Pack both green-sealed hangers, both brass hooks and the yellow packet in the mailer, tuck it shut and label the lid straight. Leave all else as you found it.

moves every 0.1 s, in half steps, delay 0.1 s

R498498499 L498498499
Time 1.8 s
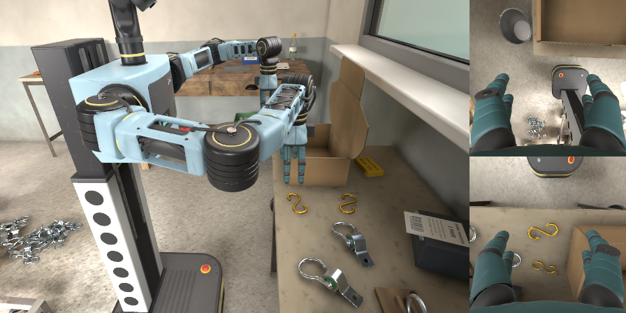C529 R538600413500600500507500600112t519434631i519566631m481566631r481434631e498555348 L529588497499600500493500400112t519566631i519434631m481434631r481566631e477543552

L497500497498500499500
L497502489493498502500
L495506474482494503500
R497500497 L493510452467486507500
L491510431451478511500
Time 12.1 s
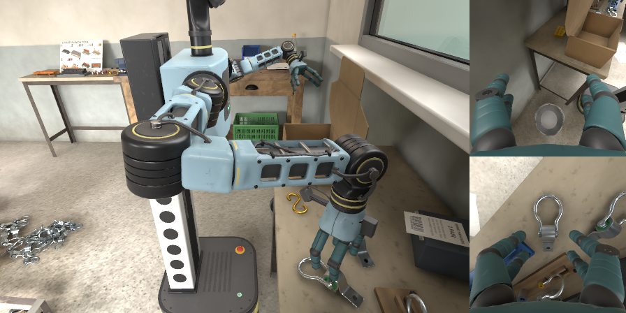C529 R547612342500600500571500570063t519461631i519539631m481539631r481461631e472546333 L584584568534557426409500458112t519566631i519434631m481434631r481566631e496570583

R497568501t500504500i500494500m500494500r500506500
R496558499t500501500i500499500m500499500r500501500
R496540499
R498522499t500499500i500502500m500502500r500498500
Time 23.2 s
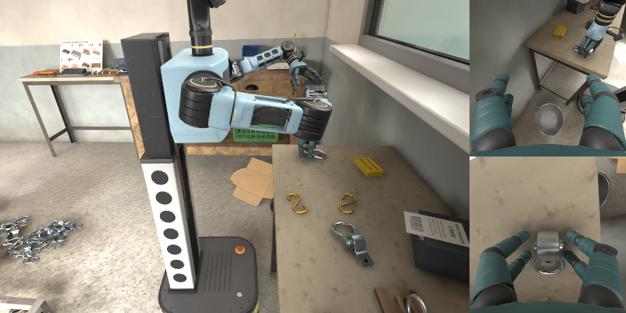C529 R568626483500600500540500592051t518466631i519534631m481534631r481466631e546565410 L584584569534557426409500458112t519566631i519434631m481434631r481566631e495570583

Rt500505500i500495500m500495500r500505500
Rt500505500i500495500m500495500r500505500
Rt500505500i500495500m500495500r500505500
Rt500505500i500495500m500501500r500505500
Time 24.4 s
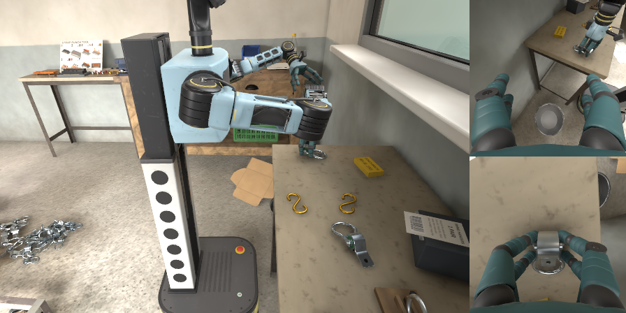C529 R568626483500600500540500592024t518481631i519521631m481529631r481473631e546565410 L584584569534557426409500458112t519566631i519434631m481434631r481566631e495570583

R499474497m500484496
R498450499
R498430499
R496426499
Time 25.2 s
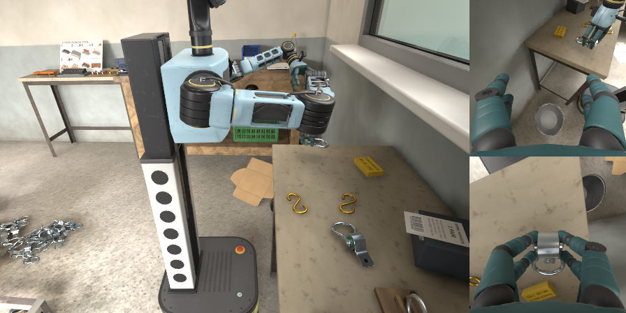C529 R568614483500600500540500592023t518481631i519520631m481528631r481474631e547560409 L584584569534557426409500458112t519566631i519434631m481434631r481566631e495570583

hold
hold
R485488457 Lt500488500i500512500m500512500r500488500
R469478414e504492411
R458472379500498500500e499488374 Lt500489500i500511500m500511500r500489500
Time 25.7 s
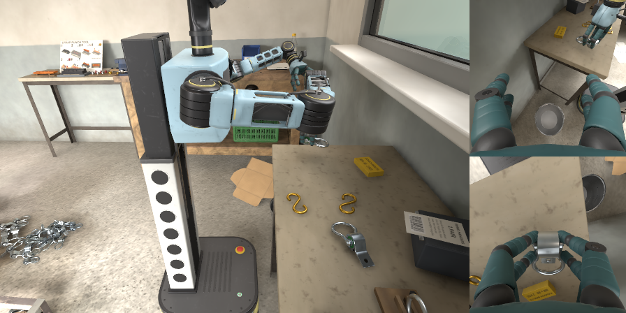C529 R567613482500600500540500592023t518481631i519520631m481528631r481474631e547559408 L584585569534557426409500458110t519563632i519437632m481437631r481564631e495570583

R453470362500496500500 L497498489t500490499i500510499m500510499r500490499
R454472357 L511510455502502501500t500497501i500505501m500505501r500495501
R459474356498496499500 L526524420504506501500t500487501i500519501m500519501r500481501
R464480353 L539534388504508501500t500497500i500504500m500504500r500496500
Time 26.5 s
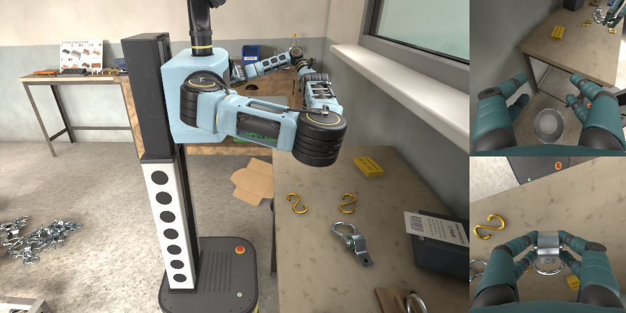C529 R557607441501600501537499593023t518481631i519520631m481528631r481474631e538557366 L592591549530560425407500463064t519541631i519462632m481462632r481538632e501576580

R476498349 L549538363504510501500
R478498348500496500500 L549538363504510499500
R478498348 L547538362504510499500
R478498348 L542536364504508499500
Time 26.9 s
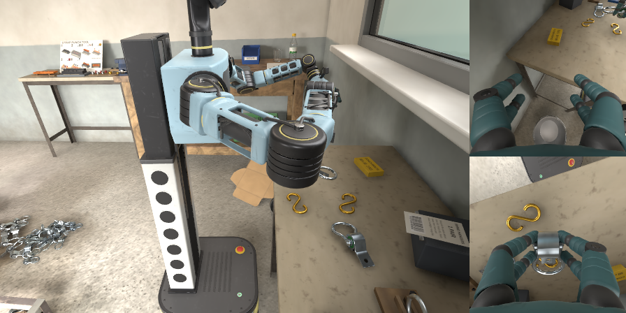C529 R553607418500600501535499594023t518481631i519520631m481528631r481474631e522555348 L599597528525561425405500469077t519547631i519454631m481454631r481546631e511582573

R478498348497498501500 L539534368504508499500
R478498348497496501500 L534532370504508499500
R478498348 L531530373504508501500
R478498350 L526526376504508501500
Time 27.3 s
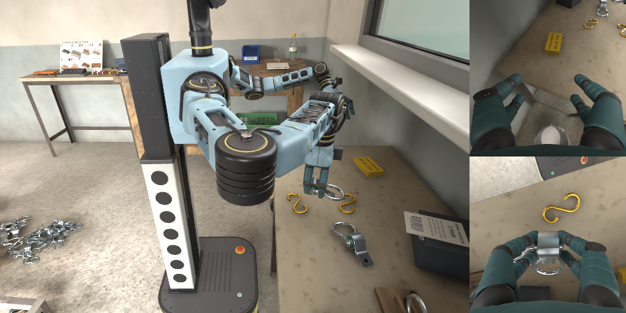C529 R551607394500600501534499594023t518481631i519520631m481528631r481474631e500553336 L606603508521563425404500473077t519547631i519454631m481454631r481546631e521586563

R478496350498498499500 L523524377
R480496350 L521524378503506499500
R480498350498498499500 L521524378503506499500
R480502357498498499500 L520524380502506501500
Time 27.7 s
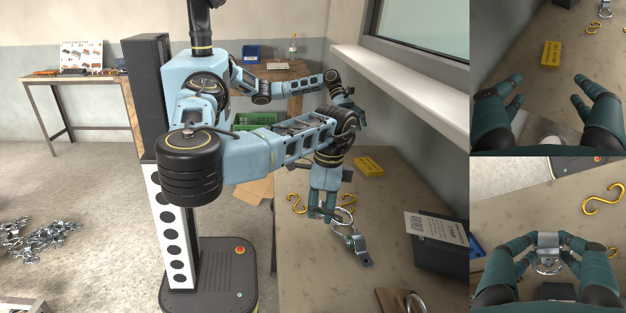C529 R548607371500600501532499595023t518481631i519520631m481528631r481474631e481549333 L610607488517565426403500477078t519547631i519454631m481454631r481546631e529588553

R480508367498498499500 L520524380504506501500
R484528394 L520524380504506501500
R487550424496498499500e481504500 L518524386504506499500
R492570455 L513516416503506499500
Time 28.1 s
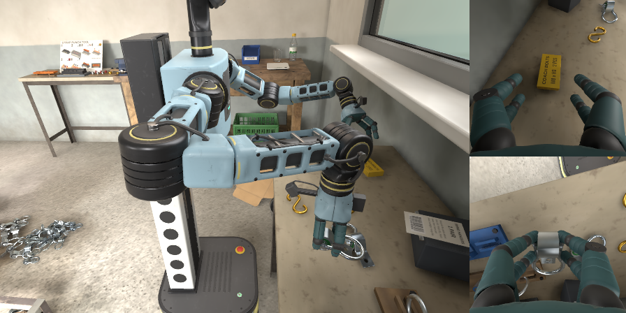C529 R545609350500600501531499595023t518481631i519520631m481528631r481474631e471546333 L613611470514566426402499481078t519547631i519454631m481454631r481546631e536588540

R496580480
R497574495
R497562501t500507498i500488496m500488497r500512497
R497538503500500500500t500502499i500496499m500496499r500504499
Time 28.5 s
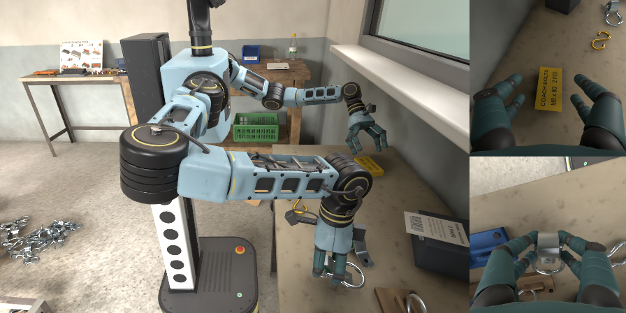C529 R545621344500600500531500595023t518481631i519520631m481528631r481474631e471548333 L615613459512567427401500484078t519547631i519454631m481454631r481546631e539586532

Rt500499500i500501500m500501500r500499500
R497506501t500497500i500503500m500503500r500497500
Rt500495500i500505500m500505500r500495500
Rt500483500i500516500m500513500r500486500
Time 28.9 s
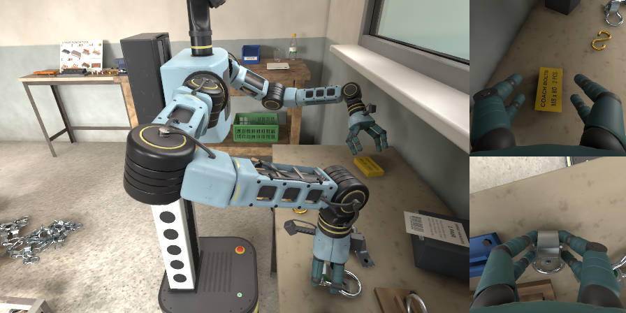C529 R544626344500600500531500595027t518479631i519522631m481530631r481472631e472548333 L615613459512567427401500484078t519547631i519454631m481454631r481546631e539586532

Rt500486500i500513500m500509500r500491500
Rt500491500m500503500r500497500
Ri500503500m500497500
Rm500497500
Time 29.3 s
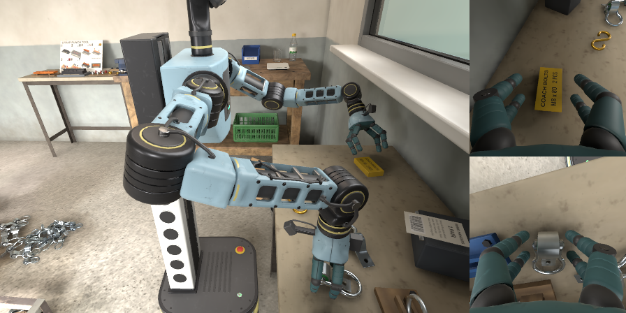C529 R544626344500600500531500595054t518465631i519535631m481539631r481462631e472548333 L615613459512567427401500484078t519547631i519454631m481454631r481546631e539586532

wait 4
R498498506 L499500504
L500500506
hold
hold
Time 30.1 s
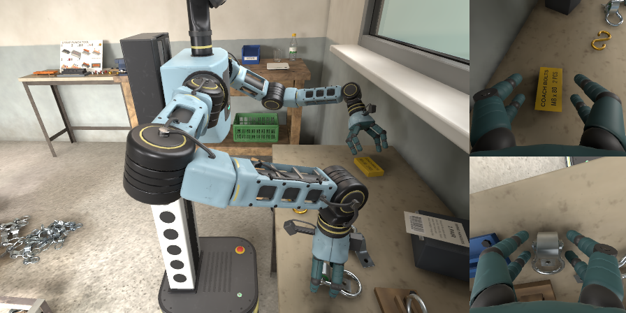C529 R544626344500600500531500595055t518464631i519536631m481537631r481464631e472548333 L615613459512567427401500484078t519547631i519454631m481454631r481546631e539586532

hold
L497498501
hold
R499496502
R499476502 L498508487500502500500t500496500i500505500m500505500r500495500
R499452502 L501522471500504500500t500499500i500500499m500500499r500499500
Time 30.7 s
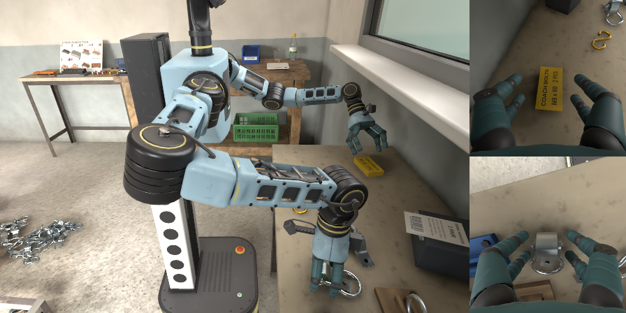C529 R544626345500600500531500595055t518464631i519536631m481537631r481464631e472548333 L615613459512567427401500484077t519547631i519454631m481454631r481546631e539586532

R497430501 L502532461500506500500
R497420501 L502538463500506500500i500498500m500498500r500502500
R497408495 L500540475
R496396488 L498540487t500497500i500505500m500505500r500497500
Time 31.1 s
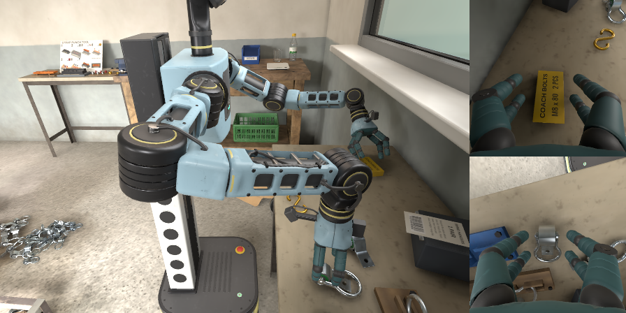C529 R544616344500600500531500595055t518464631i519536631m481537631r481464631e470547333 L616618454510567427401500487076t519546631i519454631m481454631r481545631e540585527

R496384480 L497530495498502499500t500488500i500512500m500512500r500489500
R494378473 Lt500488500i500512500m500512500
R495404475 L493496502t500488500i500512500m500512500r500489500
R497440484 L487476502t500499500i500503500m500503500r500498500
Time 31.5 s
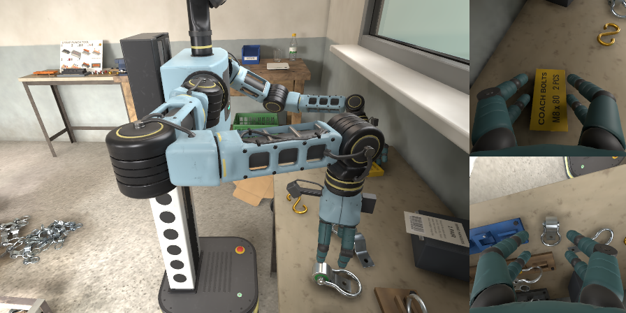C529 R544599341501600500531500595055t518464631i519536631m481537631r481464631e468546334 L616623452509567426401500488055t519535631i519464631m481464631r481537632e540586524

L482462503t500498499i500505499m500505499r500494499
L478454503t500497499i500508498m500509498r500491498
L477450505t500491499i500512498m500513498r500487498e497498528
L477450505500500500500t500491499i500511498m500512498r500488498e500496527
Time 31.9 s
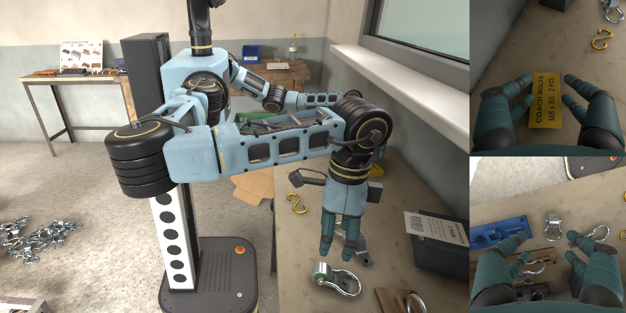C529 R544594339500600500531500595055t518464631i519536631m481537631r481464631e468546334 L613618453509567426401500488043t519531630i519472630m481472630r481530630e539587527

L482462505t500501501i500497501m500497501r500502501e499494521
Lt500504501i500493502m500493502
L493490502
hold
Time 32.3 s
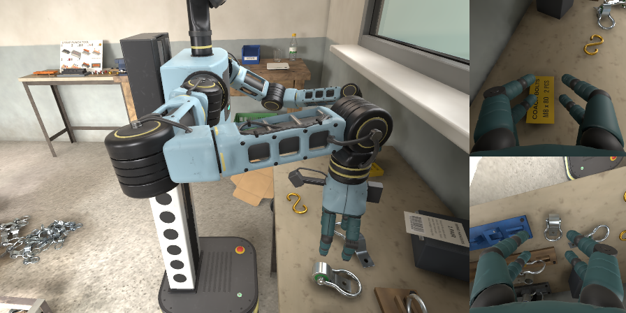C529 R544594339500600500531500595055t518464631i519536631m481537631r481464631e468546334 L611612453509567426401500488040t519529631i519473631m481473631r481528631e539586531

hold
R497498503 L497498501
Lt500503500i500496500m500496500r500504500
L502502501t500515500i500485500m500485500r500515500
L508508501t500515500i500485500m500485500r500515500
L513514500
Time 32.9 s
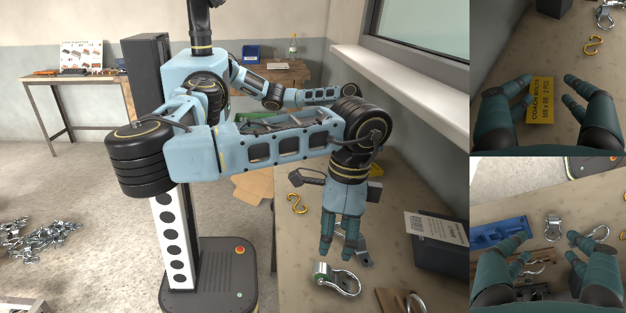C529 R544594340500600500531500595055t518464631i519536631m481537631r481464631e468546334 L611612453509567426401500488052t519534631i519466631m481466631r481534631e539586531

L517516499
L517516499
L517516499
L511520499
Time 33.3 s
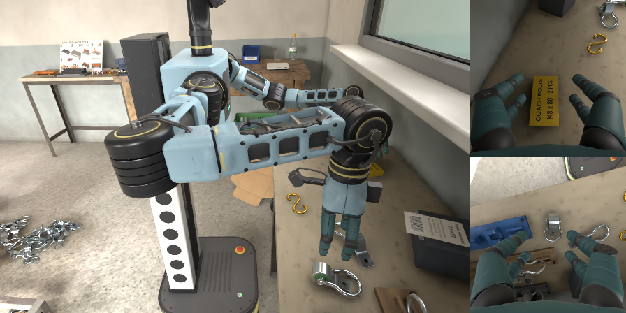C529 R544594340500600500531500595055t518464631i519536631m481537631r481464631e468546334 L614615453509567426401500488073t519545631i519456631m481456631r481544631e540585528

L506524502
L501528503
L499528502
L497528501
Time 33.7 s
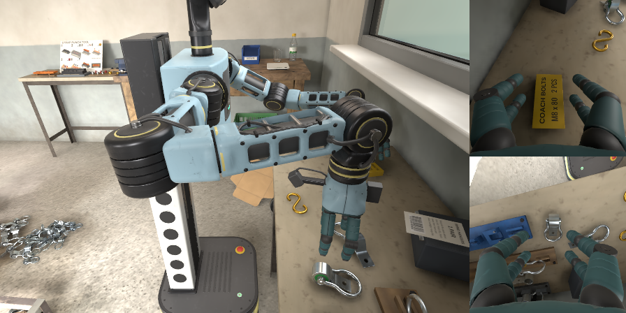C529 R544594340500600500531500595055t518464631i519536631m481537631r481464631e468546334 L615618452509567426401500488073t519545631i519455631m481455631r481545631e541585526

L497526501
L497520501
L499512502
hold
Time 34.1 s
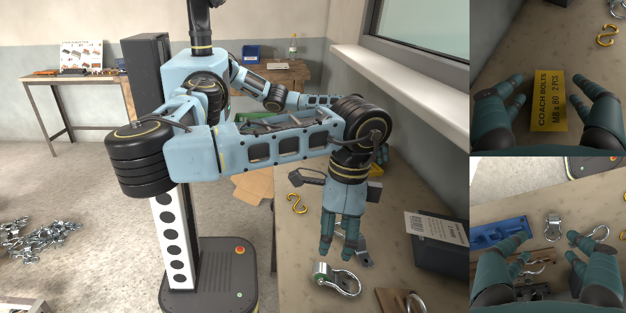C529 R544594340500600500531500595055t518464631i519536631m481537631r481464631e468546334 L615623452509567426401500488073t519545631i519455631m481455631r481545631e540586525

Lt500496500i500503500m500503500r500497500
Lt500488500i500512500m500512500r500488500
Lt500488500
Lt500490500i500512500m500511500r500488500
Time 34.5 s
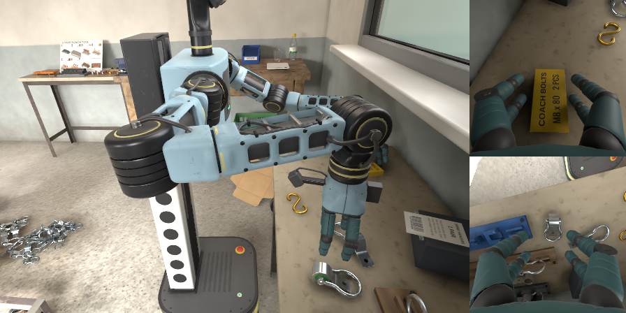C529 R544594340500600500531500595055t518464631i519536631m481537631r481464631e468546334 L615623452509567426401500488065t519540631i519459631m481459631r481541631e540586525

Lt500497499i500505499m500505499r500495499
Lt500495499i500508499m500508499r500491499
Lt500495499i500508498m500511498r500489498
hold
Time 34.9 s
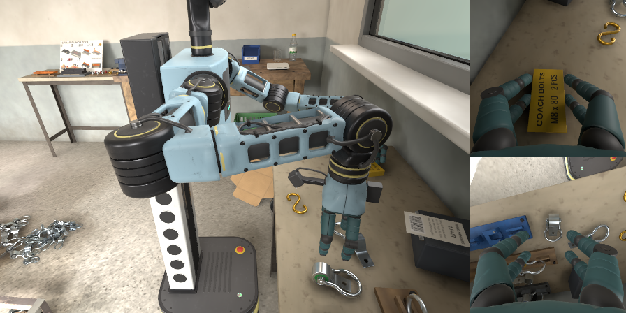C529 R544594340500600500531500595055t518464631i519536631m481537631r481464631e468546334 L616623452509567426401500488045t519531630i519470631m481466631r481534631e540586525

L497496503i500504499
L492480504t500502501i500496501m500504500r500496500
L486458504t500503501m500505500r500495500
L482440503
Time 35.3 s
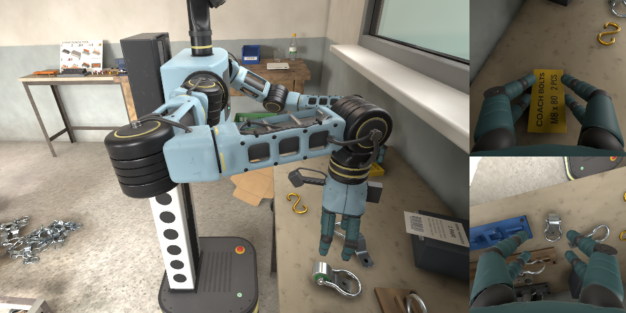C529 R544594340500600500531500595055t518464631i519536631m481537631r481464631e468546334 L615623452509567426401500488036t519527630i519475630m481467631r481533631e540586525

L480432504m500507500r500493500
L482446503
L489466503m500508499r500492499
L493484502500500500500m500509499r500491499
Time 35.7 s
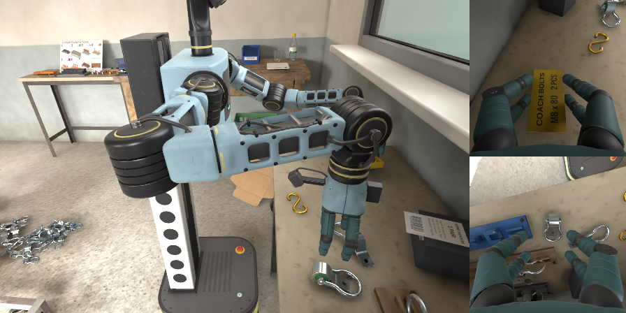C529 R544594340500600500531500595055t518464631i519536631m481537631r481464631e468546334 L613614453509567426401500487043t519530631i519471631m481466632r481534632e540586529

hold
Lm500510498r500490498
Lm500511498r500489498
Lm500512498r500488498
Lr500488498e504492506
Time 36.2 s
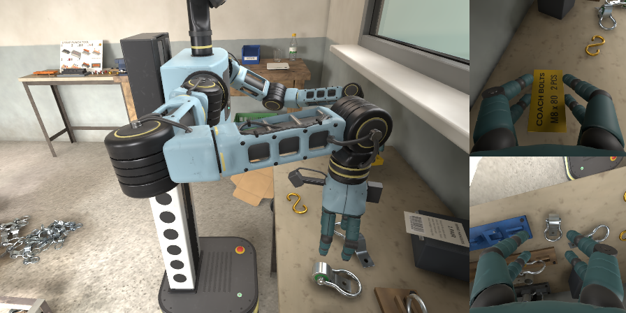C529 R544594340500600500531500595055t518464631i519536631m481537631r481464631e468546334 L612612453509567426401500487043t519530631i519471631m481467632r481533632e540586529

Lm500513497r500487497e508484513
L494496500e508480520
L463492486500504500500m500514497r500486497e497494528
L423490471500508500500e484512537
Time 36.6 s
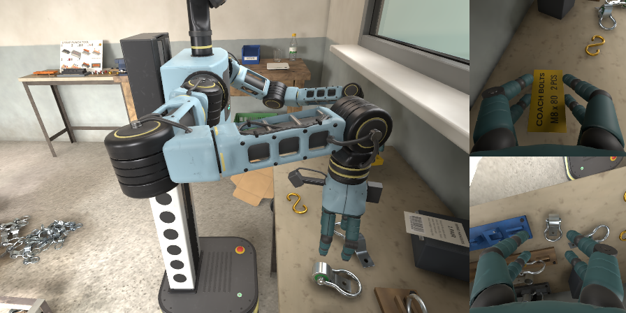C529 R544594340500600500531500595055t518464631i519536631m481537631r481464631e468546334 L612612453509567426401500487043t519530631i519471631m481467631r481533631e540584531

L388486457500510500500m500515497r500485497
L371484449500512500500m500516497r500484497
R497498501 L367484444498514499500
L367486436497514501500m500517497r500483497
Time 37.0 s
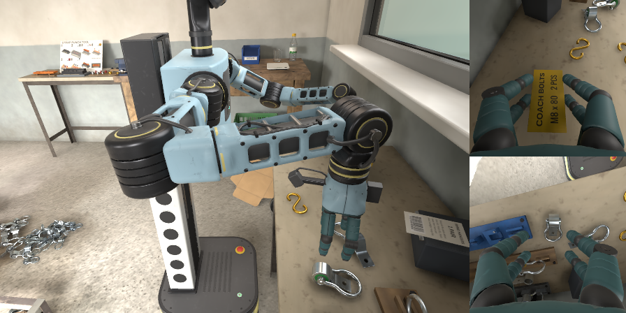C529 R544594340500600500531500595055t518464631i519536631m481537631r481464631e468546334 L599611447507567426400501491043t519530631i519471631m481467631r481533631e537587537

L374488427497516501500
L379490418499516502500m500518496r500482496
L389492409499516502500
L394494400499516502500m500519496r500481496
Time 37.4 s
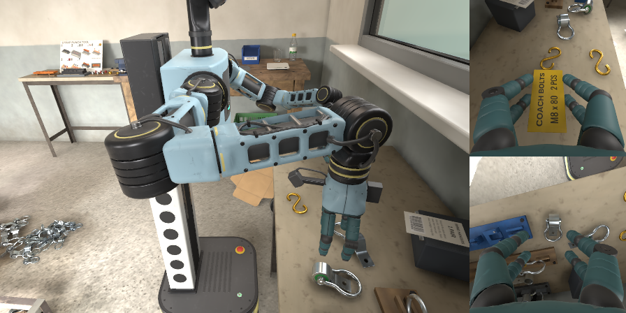C529 R544594340500600500531500595055t518464631i519536631m481537631r481464631e468546334 L579609436501567426400501499043t519530631i519471631m481467631r481533631e534591537

L400496394500514500500
L401496390498514499500m500520496r500480496
L406498389498514499500r500479496
L408500388498514499500m500521495
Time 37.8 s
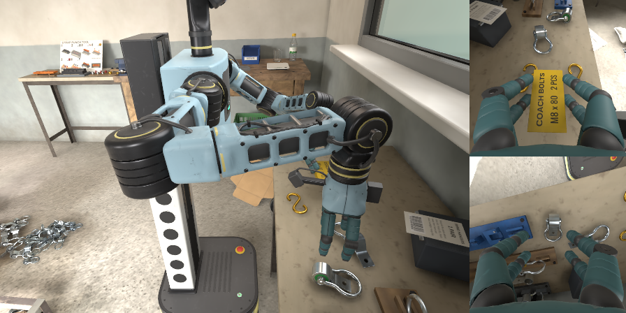C529 R544594339500600500531500595055t518464631i519536631m481537631r481464631e468546334 L563609420495567426400500507043t519530631i519471631m481467631r481533631e535593528

L418506385500512500500r500478495e502494404
L429510378500510500500m500522495e498490396
L443516372m500523495e498478390
L454522369r500477495e493474386
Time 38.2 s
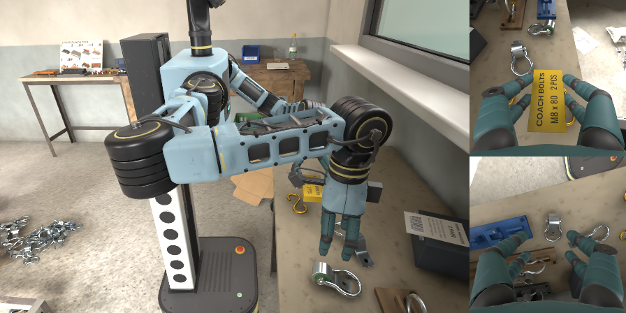C529 R544594340500600500531500595055t518464631i519536631m481537631r481464631e468546334 L550610401490567427401500514043t519530631i519471631m481467631r481532631e535593513

L465526377r500477494
L472532392498500499500m500524494r500476494
L481536424e483480429
L489542456m500525494r500475494e492484460
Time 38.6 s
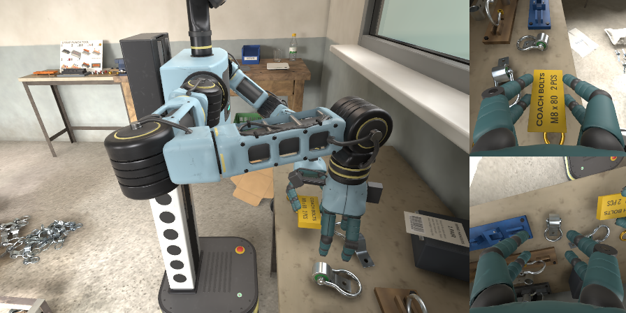C529 R544594339500600500531500595055t518464631i519536631m481537631r481464631e468546334 L544614382489567427401500515043t519530631i519471631m481468631r481532631e533589496

L495544482r500475493e497492482
L499544496t500506500i500494501m500520495r500480495
L501534503t500513500i500486500m500512497r500488497
Lt500512500i500487500m500510498r500490498
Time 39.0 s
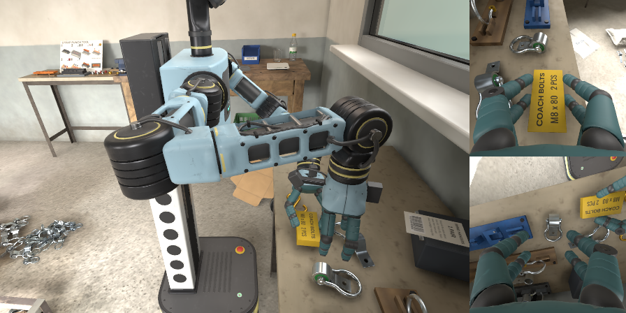C529 R544594340500600500531500595055t518464631i519536631m481537631r481464631e468546334 L542621376489567426401500515045t519531631i519470631m481468631r481532631e532588492

Lm500508499r500492498
Lm500506499r500494499
Lm500504499r500495499
Lm500502499r500497499
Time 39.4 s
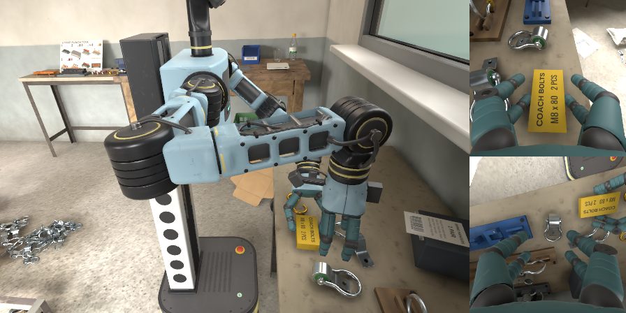C529 R544594339500600500531500595055t518464631i519536631m481537631r481464631e468546334 L543623376489567426401500515069t519543631i519458631m481467631r481534631e532589492

Lm500501499r500499499
L497498501m500499500r500501500
Lm500498500r500502500
Lm500497500r500503500
Lm500495500r500505500
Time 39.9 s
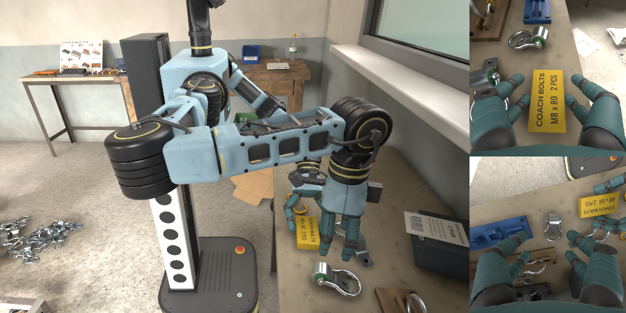C529 R544594339500600500531500595055t518464631i519536631m481537631r481464631e468546334 L543623376489567426401500515069t519543631i519457631m481465631r481535631e532589492

Lm500494500r500507500
Lm500494500
hold
hold
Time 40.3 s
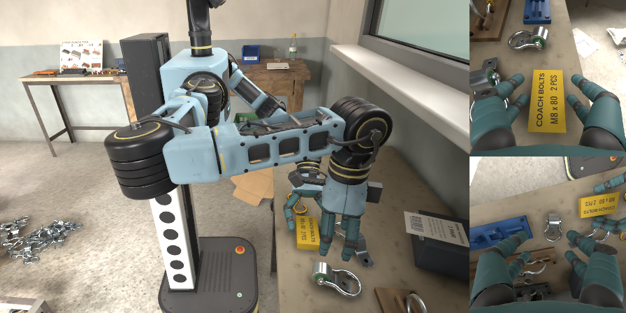C529 R544594339500600500531500595055t518464631i519536631m481537631r481464631e468546334 L543623376489567426401500515069t519543631i519457631m481459631r481541631e532589492

hold
hold
L500456513
L502418526t500494500i500506500m500507500r500493500
L507398544501504492500t500498500i500503500m500503500r500497500
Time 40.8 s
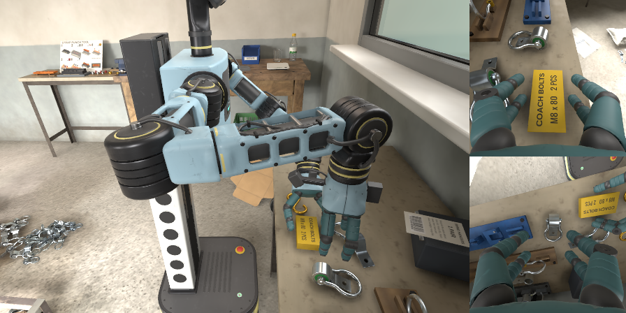C529 R544594339500600500531500595055t518464631i519536631m481537631r481464631e468546334 L543622376489567426401500515069t519543631i519457631m481457631r481542631e532588492

L509406562499508483500t500495500i500508500m500508500r500492500
L515432583499512472500t500495500i500505500
L519454601497516463500i500505500m500505500e536488596
L522472612497518459500t500495500i500505500m500505500r500495500
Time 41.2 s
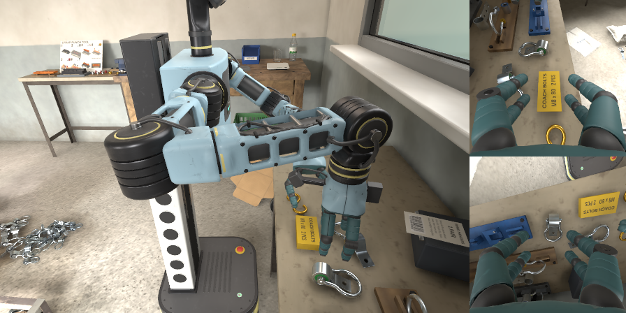C529 R544594339500600500531500595055t518464631i519536631m481537631r481464631e468546334 L544608384491567427402507518058t519537631i519464631m481464631r481536631e537586500

L525480618498520455500t500498500i500501500m500501500r500499500
L524484619498520455500t500496500i500506500m500506500r500494500
R500498506503500499500t500505500i500495500m500495500r500505500 L524486619499520453500i500503500m500502500r500498500
R510498528513498494500 L523486621499520453500t500496499i500505499m500505499r500495499
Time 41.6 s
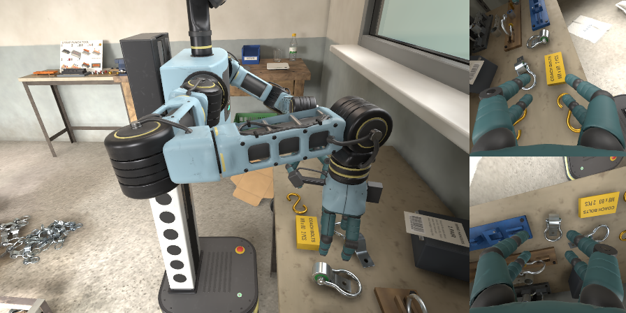C529 R544594340500600500531500595055t518464631i519536631m481537631r481464631e468546334 L548604401500567426408529527050t519533631i519467631m481468631r481532631e541585517

R522500554527496488500m500495500r500505500 L523486621499520453500t500499500i500501500m500500501r500501500
R532500576538494481500t500503499i500495499m500495499r500505499 L525486622499520453500m500499500r500501500e482474625
R537500586545494479500t500501500i500499500m500499500r500501500 L526488620499520453500i500499501
R538500588547494478500m500499500 L524488619499520453500i500499500
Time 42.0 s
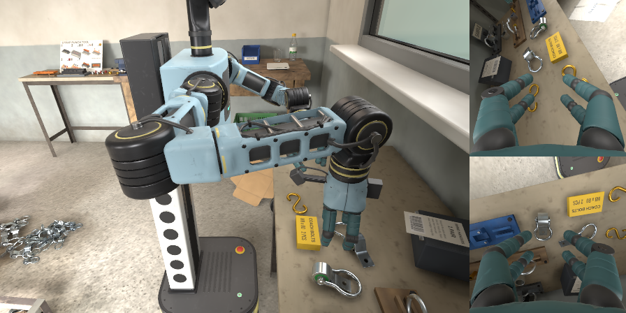C529 R547594346505599511529488595045t518469631i519531631m481531631r481469631e468546334 L553602420509565424421551535044t519530631i519470631m481470631r481530631e540583536

R540500589550494476500 L524488619499520453500
R540500589550494476500 L523486621499520453500
R540500589550494476500 L523486621499522453500
R540500591550496476500 L523486621499522451500
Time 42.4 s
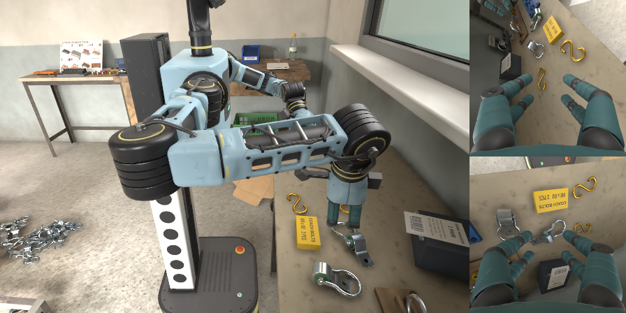C529 R553594360515592536522461589045t518470631i519531631m481530631r481469631e469547333 L557600438516560422440569541045t519530631i519470631m481469631r481530631e533578556

R540500591550496476500 L525488622499520451500
R540502591548496476500 L526488620499520453500
R540502591548494476500 L526488620499520453500
R540504591548494476500 L526488620499520453500
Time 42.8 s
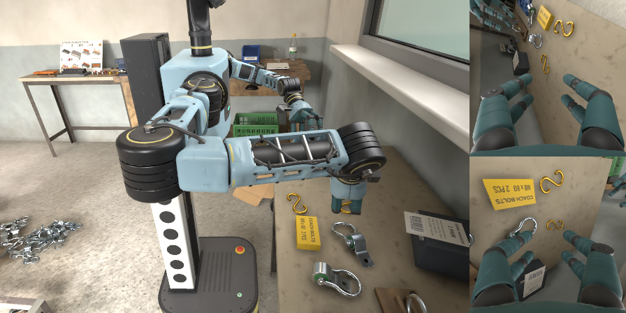C529 R560594375524577559514437577045t518470631i519531631m481530631r481469631e471548333 L561598457522555419465582546045t519530631i519469631m481469631r481530631e520570572

R540504591550494476500 L526486620497520453500
R540504589550494476500 L526486620497520453500
R540504585547496478500 L526486614498518455500
R530502562533498483500 L519490584499514466500m500501500
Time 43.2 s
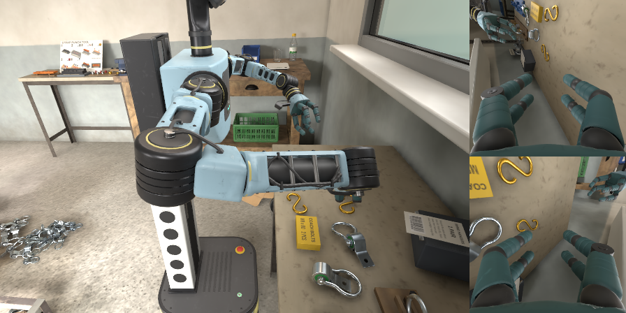C529 R567594389529556578502418558045t518470631i519531631m481530631r481469631e476549333 L565596475526547416490588546045t519530631i519469631m481469631r481530631e505562583

L510492547499508479500
R506500515
hold
hold
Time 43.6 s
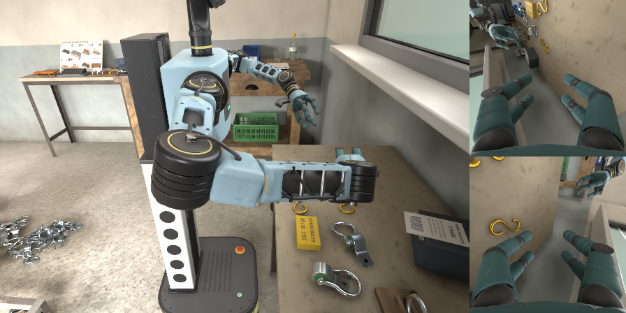C529 R571594397532542585496411546045t518470631i519531631m481530631r481469631e481551333 L568595485528543414506589546045t519530631i519469631m481469631r481530631e498558586

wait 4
L498500499
L498502499
hold
hold
